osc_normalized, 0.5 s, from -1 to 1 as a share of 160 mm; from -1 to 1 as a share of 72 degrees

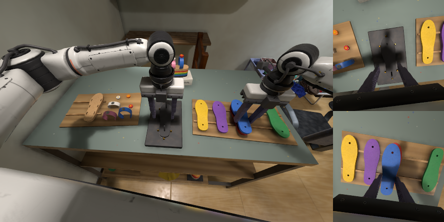R 480 -251 60, 1 0 -100, 7 -100 0, 46. L 429 77 83, 1 0 -100, 12 -99 0, 63. Base. Head 10 52. Camera 144 13 473, 61 11 -78, 17 -98 0

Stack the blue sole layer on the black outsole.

[-0.148, 0.778, 0.108, -0.005, 0.004, 0.018, 0.43, 0.028, 0.710, 0.124, 0.003, 0.002, 0.025, 0.09, 0.000, 0.000, 0.000, 0.000, 0.000]
